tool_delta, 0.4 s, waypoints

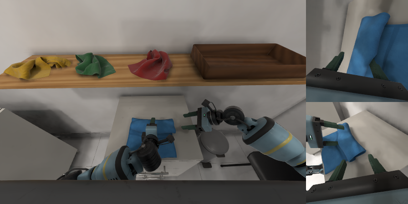R 172 482 284, -74 63 23, 31 0 95, 66. L 2 511 269, 8 55 83, 3 83 -55, 76. Base. Head 0 49. Camera 1323, 0 75 66, 100 0 0

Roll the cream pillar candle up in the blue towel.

R500500500 L503490480474500497512 B500500500 E500499
